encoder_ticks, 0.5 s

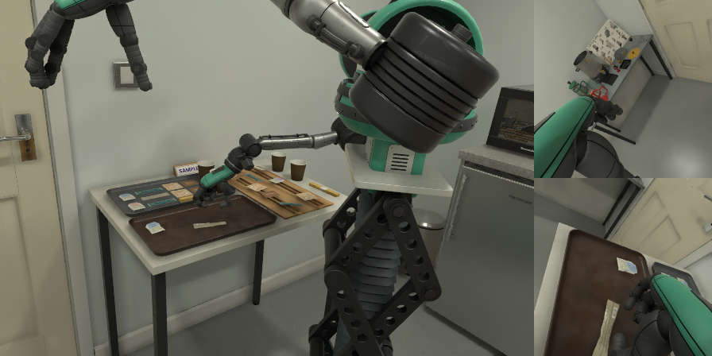R joints -1 31 -25 105 19 -52 16, 423 -164 62, 1 2 -100, 96 29 1, 21, tips 16 20 107, 17 69 108, 6 44 75, -10 40 66, -21 39 60. L joints 65 82 -36 113 72 -90 40, 441 394 501, 1 0 -100, -96 -26 -1, 96, tips 15 12 123, 21 -106 124, 4 -106 125, -13 -107 122, -28 -104 102. Torso joints 417. Base. Camera 170 878 576, 9 -93 -35, -99 -12 7
2040,2404,1758,3243,2267,1451,2225,21,16,20,107,17,69,108,6,44,75,-10,40,66,-21,39,60,2788,2980,1637,3336,2870,1020,2506,96,15,12,123,21,-106,124,4,-106,125,-13,-107,122,-28,-104,102,417,0,0,2048

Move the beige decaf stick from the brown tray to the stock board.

2025,2176,1759,3212,1775,1159,2793,9,17,29,106,18,60,106,6,44,74,-10,40,66,-21,39,59,2789,2977,1637,3336,2868,1018,2507,96,15,12,123,21,-106,124,4,-106,125,-13,-107,122,-28,-104,102,416,0,0,2048
